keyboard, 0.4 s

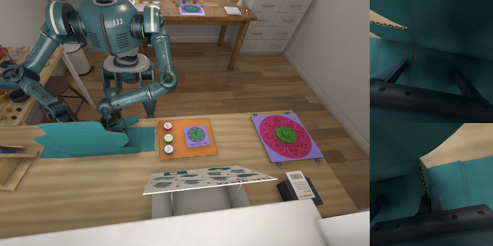R -493 755 395, 3 95 -30, -99 0 -11, 3. L -309 757 410, 3 93 -38, -100 0 -9, 110. Base. Camera 774, 5 80 59, 100 -6 0

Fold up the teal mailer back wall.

R> f1 L> r1 x5
